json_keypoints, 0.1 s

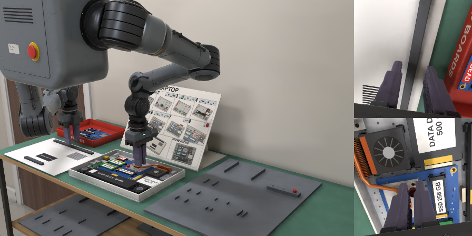R 329 17 57, 0 0 -100, -100 -3 0, 10. L 345 433 43, 0 1 -100, 100 0 0, 32. Base. Camera -691 -1025 671, 73 62 -30, 64 -77 -2
{"right": {"points": [328.9, 17.1, 176.8, 344.2, 17.0, 56.8, 313.7, 16.1, 56.8]}, "left": {"points": [345.5, 432.4, 162.9, 371.1, 433.2, 42.8, 318.9, 433.1, 43.0]}, "base": [0.0, 0.0, 0.000]}

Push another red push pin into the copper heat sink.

{"right": {"points": [329.0, 16.3, 174.4, 339.3, 16.3, 54.5, 319.3, 15.6, 54.4]}, "left": {"points": [345.5, 432.4, 162.9, 371.1, 433.1, 42.8, 318.9, 433.0, 43.0]}, "base": [0.0, 0.1, 0.000]}
